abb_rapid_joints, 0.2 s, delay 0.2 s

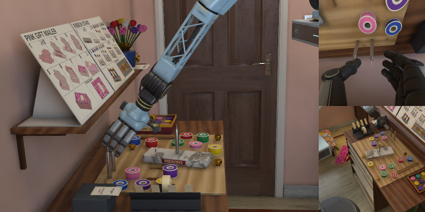R joints -37 76 -30 84 -29 -2 -5, 906 164 150, 56 -18 -81, 33 95 2, 60, tips 0 -43 176, 30 41 178, 0 41 178, -30 41 178. Torso joints 860. Camera 800 1702 680, -3 -97 -25, -100 5 -4
MoveAbsJ [-37.3,76.2,-30.2,83.8,-29.2,-2.1,-5.4], vmax, fine, tool0;
g_MoveTo 60.2;
Set_thumb [0.0,-42.8,176.2];
Set_index [30.3,41.2,178.4];
Set_middle [0.0,40.8,178.4];
Set_ring [-30.3,40.8,178.1];
Set_torso [859.6];

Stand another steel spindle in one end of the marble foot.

MoveAbsJ [-35.7,78.2,-29.4,80.6,-29.4,-1.4,-5.6], vmax, fine, tool0;
g_MoveTo 47.0;
Set_thumb [0.0,-34.8,176.2];
Set_index [30.3,34.2,178.4];
Set_middle [0.0,32.8,178.5];
Set_ring [-30.3,33.8,178.1];
